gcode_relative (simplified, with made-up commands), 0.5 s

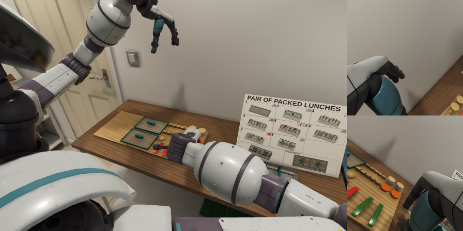R 582 -15 103, 28 7 -96, 90 32 29, 15, tips 21 33 153, 23 81 155, 9 55 80. L 719 241 489, 0 0 -100, -100 0 0, 119, tips 22 14 152, 30 -130 154, 6 -130 154. Base. Camera 88 -388 716, 59 57 -57, 66 -75 -6

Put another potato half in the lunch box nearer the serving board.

T1 G91 G1 X70.0 Y-61.4 Z4.9 A-2.6 B-0.3 C11.0 S0.6
